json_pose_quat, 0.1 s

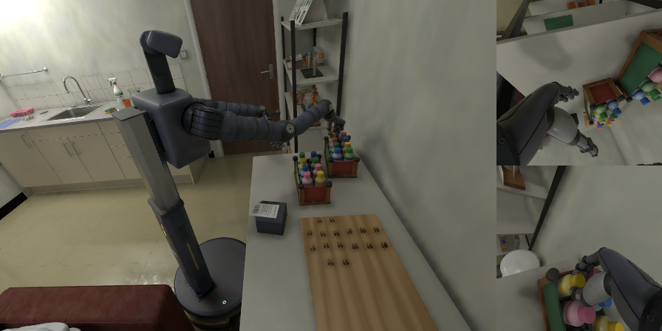R 780 -289 947, 0 0 -100, 100 -10 0, 20, tips 15 29 124, 24 63 126, 6 65 125, -9 40 59, -21 40 53. L 575 -93 972, -28 -96 7, 9 5 99, 96, tips 15 12 123, 21 -106 124, 4 -106 125, -13 -107 122, -28 -104 102. Base. Camera -310 -907 1572, 51 67 -54, 73 -67 -13
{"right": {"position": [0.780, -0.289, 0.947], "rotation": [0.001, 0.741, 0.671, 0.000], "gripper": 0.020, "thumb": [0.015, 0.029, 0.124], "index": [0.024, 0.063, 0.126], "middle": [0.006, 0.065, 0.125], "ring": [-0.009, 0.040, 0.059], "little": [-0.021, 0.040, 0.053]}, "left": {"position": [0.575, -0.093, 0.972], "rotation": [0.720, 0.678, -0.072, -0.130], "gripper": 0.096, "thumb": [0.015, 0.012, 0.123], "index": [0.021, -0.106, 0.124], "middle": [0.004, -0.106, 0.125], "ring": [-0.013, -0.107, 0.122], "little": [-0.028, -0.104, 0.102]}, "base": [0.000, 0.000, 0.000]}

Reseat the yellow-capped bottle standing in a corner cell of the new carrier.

{"right": {"position": [0.781, -0.289, 0.962], "gripper": 0.005, "thumb": [0.017, 0.047, 0.119], "index": [0.022, 0.053, 0.123], "middle": [0.005, 0.056, 0.122], "ring": [-0.009, 0.041, 0.057], "little": [-0.021, 0.040, 0.052]}, "left": {"position": [0.575, -0.094, 0.972]}}
